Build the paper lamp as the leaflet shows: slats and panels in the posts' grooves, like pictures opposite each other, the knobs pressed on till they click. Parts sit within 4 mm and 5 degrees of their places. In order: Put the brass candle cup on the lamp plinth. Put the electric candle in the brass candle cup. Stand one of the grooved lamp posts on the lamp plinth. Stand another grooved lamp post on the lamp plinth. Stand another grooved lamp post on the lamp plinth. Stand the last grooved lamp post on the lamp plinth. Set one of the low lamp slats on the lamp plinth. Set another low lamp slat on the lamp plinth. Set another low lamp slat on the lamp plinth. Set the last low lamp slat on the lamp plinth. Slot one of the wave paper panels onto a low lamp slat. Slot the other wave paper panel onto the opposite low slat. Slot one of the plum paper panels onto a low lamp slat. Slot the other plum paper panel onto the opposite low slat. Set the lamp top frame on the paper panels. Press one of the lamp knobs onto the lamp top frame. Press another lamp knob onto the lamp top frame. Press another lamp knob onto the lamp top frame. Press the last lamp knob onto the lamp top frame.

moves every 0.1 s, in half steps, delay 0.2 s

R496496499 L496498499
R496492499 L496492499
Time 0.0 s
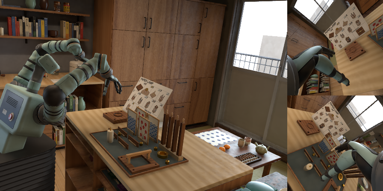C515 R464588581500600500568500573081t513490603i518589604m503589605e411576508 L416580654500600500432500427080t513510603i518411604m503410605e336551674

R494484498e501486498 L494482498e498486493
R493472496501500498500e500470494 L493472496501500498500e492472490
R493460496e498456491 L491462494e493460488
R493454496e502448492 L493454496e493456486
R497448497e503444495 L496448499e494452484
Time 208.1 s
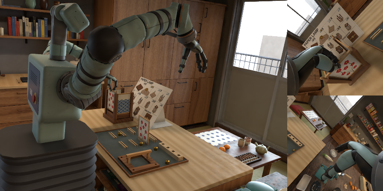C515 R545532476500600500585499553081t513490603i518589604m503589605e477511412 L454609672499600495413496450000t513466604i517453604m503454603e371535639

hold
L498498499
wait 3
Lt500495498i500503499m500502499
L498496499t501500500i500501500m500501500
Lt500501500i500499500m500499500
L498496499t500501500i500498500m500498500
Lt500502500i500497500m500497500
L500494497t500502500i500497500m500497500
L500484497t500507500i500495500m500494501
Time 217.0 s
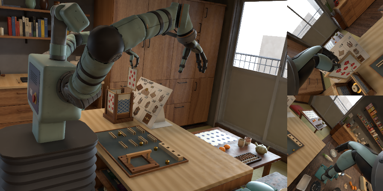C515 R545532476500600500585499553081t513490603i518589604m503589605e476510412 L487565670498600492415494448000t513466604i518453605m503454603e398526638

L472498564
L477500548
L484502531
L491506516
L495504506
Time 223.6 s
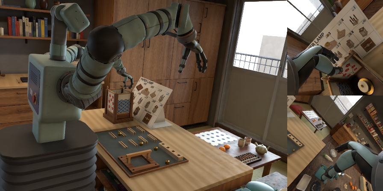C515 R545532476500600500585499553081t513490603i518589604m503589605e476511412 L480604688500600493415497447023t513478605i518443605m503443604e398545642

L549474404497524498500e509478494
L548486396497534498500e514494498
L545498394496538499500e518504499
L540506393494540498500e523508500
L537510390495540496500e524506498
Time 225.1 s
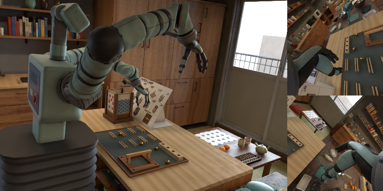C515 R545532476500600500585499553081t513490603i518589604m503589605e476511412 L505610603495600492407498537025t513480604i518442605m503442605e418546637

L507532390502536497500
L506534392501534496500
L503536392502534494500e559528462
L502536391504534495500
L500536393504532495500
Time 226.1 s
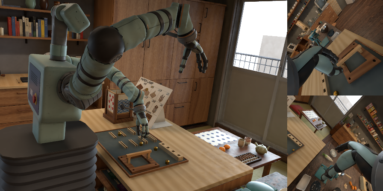C515 R545532476500600500585499553081t513490603i518589604m503589605e476511412 L507631543499600500446499584025t513480604i518442605m503442605e448562615

L496534462
L496528479501500498500
L496518495
L497510500
L497504500
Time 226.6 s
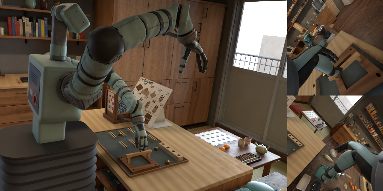C515 R545532476500600500585499553081t513490603i518589604m503589605e476511413 L506641532499600500448499585025t513480604i518442605m503442605e453569606

L497500500
hold
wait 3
L496498502
L495498504
hold
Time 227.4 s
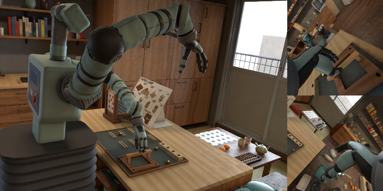C515 R545532476500600500585499553081t513490603i518589604m503589605e476511412 L506642532500600500448500585025t513480604i518442605m503442605e453571605

hold
hold
L497508500498502499500
L497520500
L497522500
L497516500
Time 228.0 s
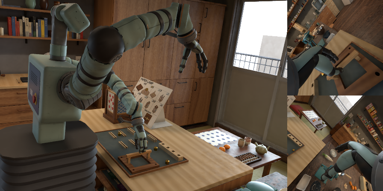C515 R545532476500600500585499553081t513490603i518589604m503589605e476511412 L506643532500600500448500586025t513480604i518442605m503442605e453572605

hold
L496500502
hold
hold
Lt501494500i500503500m500504500
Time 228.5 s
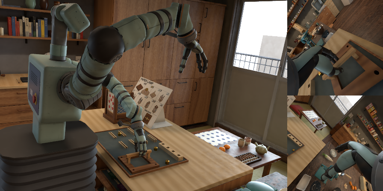C515 R545532476500600500585499553081t513490603i518589604m503589605e476511412 L506648532500600500448500586025t513480604i518442605m503442605e452575605

Lt500494500i501504500m500505499
Lt500494500i501504500m500505499
Lt500493500i500505500m500506499
Lt501493499i499505499m500505498
Lt501492499i499505499m500505499
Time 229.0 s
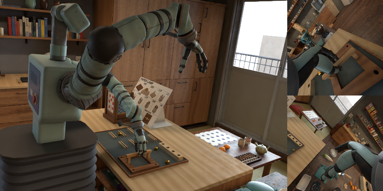C515 R545532476500600500585499553081t513490603i518589604m503589605e476511412 L506648532500600500448500586015t513474605i519445606m503447605e452575605

Lt501491498i499506498m501506498
Lt501490497i500506498
Lt500489497
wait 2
L498476503t500489497
L496454509
L493442532
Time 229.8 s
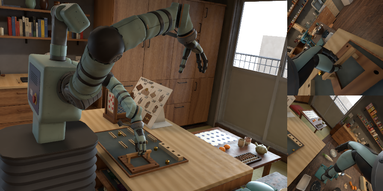C515 R545532476500600500585499553081t513490603i518589604m503589605e476511412 L506647532500600500448500586009t513471605i519449605m504449605e452575605

L490436560500498500500e477450548
L488436583500492500500
L485438596499484502500
L483440602498474503500
L482442604498466503500
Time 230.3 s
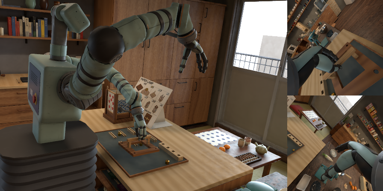C515 R545532476500600501585499553081t513490603i518589604m503589605e476511412 L505632547501600500445501583009t513471605i519449605m504449605e447563616

L482442604499462502500
L480440603500460503500
L479440602499460502500
L480442603499460502500e430448530
L478442603499460502500
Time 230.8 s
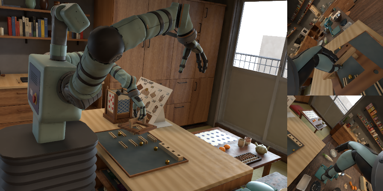C515 R545532476500600501585499553081t513490603i518589604m503589605e476511412 L501616576499600498420501560009t513471605i519449605m504449605e430550632

L475444604499462502500
L475444604500462500500
L472446604502460501500
L470448603502460501500
L470450603500460500500
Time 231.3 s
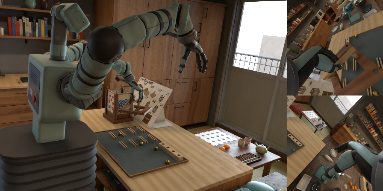C515 R545532476500600500585499553081t513490603i518589604m503589605e476511412 L496601604500600496404501527009t513471605i519449605m504449605e410538639

L468452603502460501500
L465456604502460501500e452476497
L461458606502458501500
L459462604502458501500
L456470605503460500500
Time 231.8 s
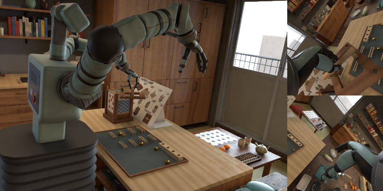C515 R545532476500600500585499553081t513490603i518589604m503589605e476511412 L489589634501600497401500489009t513471605i519449605m504449605e394532640

L454476605504460501500
L450484603503460502500
L447490598503464502500
L451500586504474501500
L455506574504482501500
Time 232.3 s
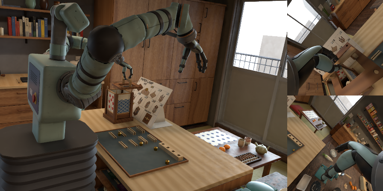C515 R545532476500600500585499553081t513490603i518589604m503589605e476510412 L477583663501600498412500452009t513471605i519449605m504449605e384530640

L460512557502490501500e493502500
L468514543
L480512527
L488512513502498501500
L493508502
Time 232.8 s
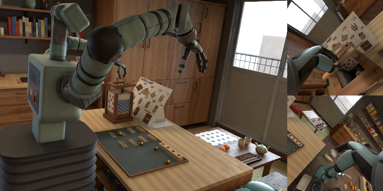C515 R545532476500600500585499553081t513490603i518589604m503589605e476511412 L467587680500600499418500443009t513471605i519449605m504449605e380532640

hold
L500498497
hold
hold
hold
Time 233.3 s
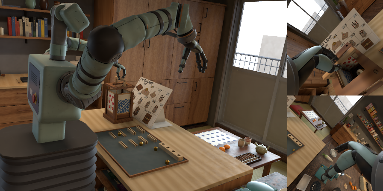C515 R545532476500600500585499553081t513490603i518589604m503589605e476511412 L467589681500600500419500442009t513471605i519449605m504449605e380532640

hold
L498496496
hold
hold
L500496497
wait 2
L498498499
L498500499499502504500
L500502497
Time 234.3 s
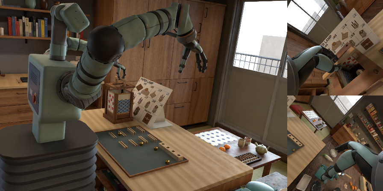C515 R545532476500600500585499553081t513490603i518589604m503589605e476511412 L467589681500600500419500442009t513471605i519449605m504449605e380532640

L500502497499500504500
L498504496
L498506499
L498508499
L498508499
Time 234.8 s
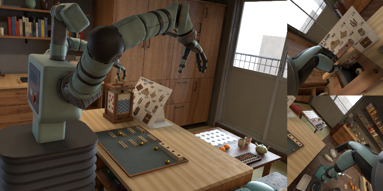C515 R545532476500600500585499553081t513490603i518589604m503589605e476511412 L467591681496600499418497442009t513471605i519449605m504449605e382533640

L498510499
L498514496
L498512496
L498510499
L498506499
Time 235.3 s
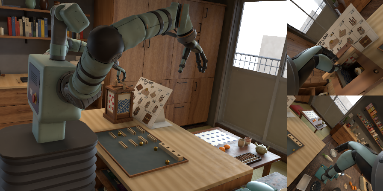C515 R545532476500600500585499553081t513490603i518589604m503589605e476511412 L467595681496600499418497442009t513471605i519449605m504449605e382534641

L498502499
hold
hold
Lt500492498i500504499m500504499
L498494499t500497499i500501499m500501499
Lt500501500i500499500m500499500
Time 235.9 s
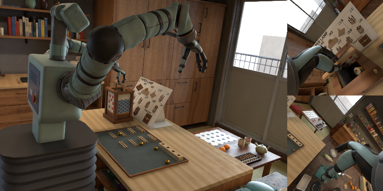C515 R545532476500600500585499553081t513490603i518589604m503589605e476511412 L467597681496600499418497442009t513471605i519449605m504449605e383535641

Lt500501500i500499500m500499500
Lt500502500i500498500m500498500
L498494496t500502500i500497500m500497500
L498484496t500507499i500494500m500494500
L500472497t500510499i499492500m500492500
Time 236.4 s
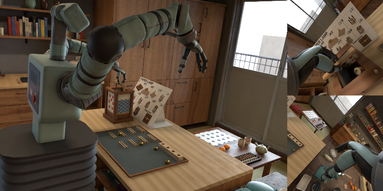C515 R545532476500600500585499553081t513490603i518589604m503589605e476511412 L467596681497600499418497442014t513473605i519447605m504447605e383535641

L507454490500504500500t500508499i499494500m500495500
L517442478500508500500i499498500
L534450451500516500500t500501500
L552468424500526500500
L560490410498536499500
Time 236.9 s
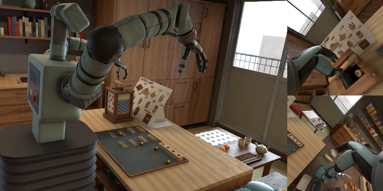C515 R545532476500600500585499553081t513490603i518589604m503589605e476511412 L470586677497600499416497446030t513482604i518439605m504440605e382532640

L561512406498540499500e538500503
L559528404498542499500e540504503
L555536404497544498500e544514505
L552542404497544498500e548524506
L549548404498544499500e552526504
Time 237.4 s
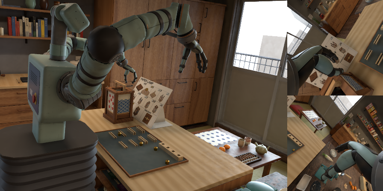C515 R545532476500600500585500553081t513490603i518589604m503589605e476511412 L487590649497600500401497483030t513482604i518440605m504440605e393532640

L544554405498544499500e553530502
L542554407500544497500
L540558407500544497500
L538562409497544498500
L536564409498546499500
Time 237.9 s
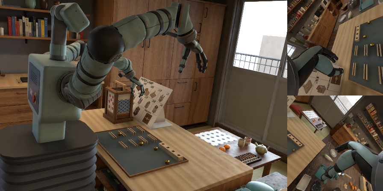C515 R545532476500600500585499553081t513490603i518589604m503589605e476510412 L498603625498600501402498521029t513482604i518440605m504440605e405539640

L530568410500546497500
L526570412500546497500
L522572414498546499500
L517574418498544499500e557568468
L513574422500542497500e553566462
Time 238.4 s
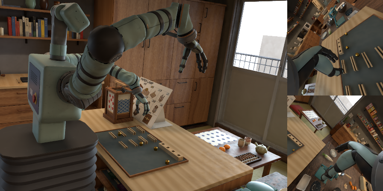C515 R545532476500600500585499553081t513490603i518589604m503589605e476510412 L506623600499600500421499561029t513482604i518440605m504440605e421555636

L508572433500536497500e543562462
L504566448500526497500e531558466
L499560464501516498500
L496550479501508498500
L494536491
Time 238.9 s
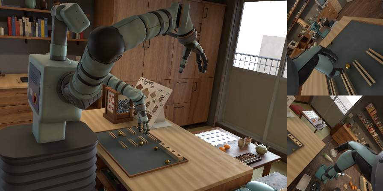C515 R545532476500600500585499553081t513490603i518589604m503589605e476511412 L509643582499600500445500584029t513482604i518440605m504440605e434573626

L497522498
L497512500
L497504500
hold
L497498500
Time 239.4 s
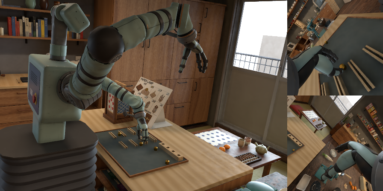C515 R545532476500600500585499553081t513490603i518589604m503589605e476511412 L509651580500600500447500585029t513482604i518440605m504440605e435580623

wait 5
L498496503
hold
hold
hold
L497514500
L497530500
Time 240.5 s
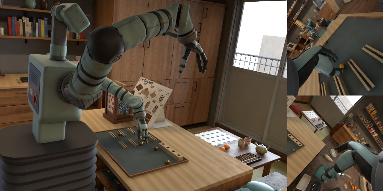C515 R545532476500600500585499553081t513490603i518589604m503589605e476511412 L509651580500600500447500585029t513482604i518440605m504440605e435580623

L497530500
L497522500
L497510500
L497500500
hold
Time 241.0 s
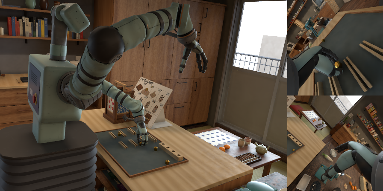C515 R545532476500600500585499553081t513490603i518589604m503589605e476511412 L509658580500600500447500585029t513482604i518440605m504440605e435585620

hold
Lt500494501i501504501m499504501
Lt500492500m499505500
Lt500492500i501504500m500506499
Lt501490499i500506499m500507498
Lt501490499i500507499m501506499
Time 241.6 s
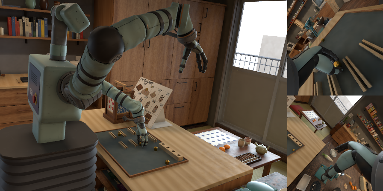C515 R545532476500600500585499553081t513490603i518589604m503589605e476511412 L509659580500600500447500585021t513477605i519443606m503443605e435585620

Lt501490498m500506499
Lt501488497i499506499m501506499
Lt501487496i499507498m500506498
Lt500487496
Lt499486496
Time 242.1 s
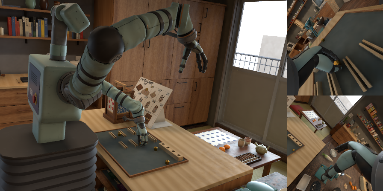C515 R545532476500600500585499553081t513490603i518589604m503589605e476511412 L509658580500600500447500585012t514472605i519446606m503448605e435585620

Lt498486496
hold
L497494500
L499476502
L498454506500498500500
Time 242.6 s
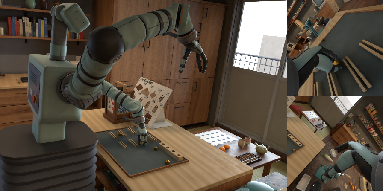C515 R545532476500600500585499553081t513490603i518589604m503589605e476511412 L509658580500600500447500585011t512471605i519446606m503448605e435585620

L496432522500494500500e492454527
L496420542497490500500e485444534
L494418565497478500500
L493422582498468503500
L493426590498464503500
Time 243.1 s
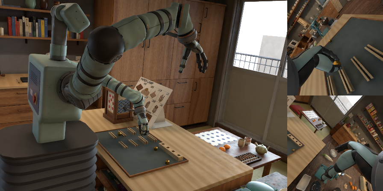C515 R545532476500600501585499553081t513490603i518589604m503589605e476511412 L509641589500600500439500579011t512471605i519446606m503447605e431572629

L492430594498462503500
L491432596499460502500
L489434594499460502500
L486436595499460502500e465454516
L484438598500460500500e468454513
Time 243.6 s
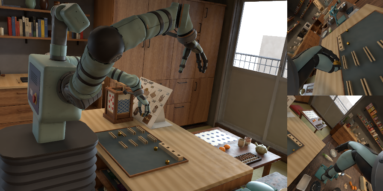C515 R545532476500600500585499553081t513490603i518589604m503589605e476511412 L508624612498600498416500555011t512471605i519446606m503447605e422561636

L481438598500462500500e470460510
L480438597500462500500
L476444599500460500500
L471446598500460500500
L467448598502462501500
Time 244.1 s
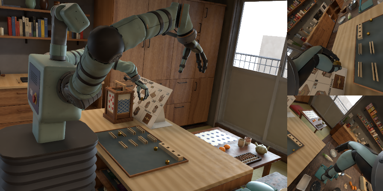C515 R545532476500600500585499553081t513490603i518589604m503589605e476511412 L505607640499600496402500520011t512471605i519446606m503447605e412549640

L464452598503462500500
L458458599503460500500e482476501
L454462598503460500500e483476500
L445470596503460502500
L439480594503462502500
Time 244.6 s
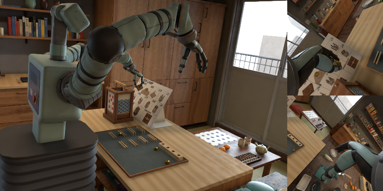C515 R545532476500600500585499553081t513490603i518589604m503589605e476511412 L496595668501600496402500482011t512471605i519446606m503447605e405542641

L436492589504462501500
L433502582504464501500
L434512571503472502500
L441520556502480501500
L450524540502488501500
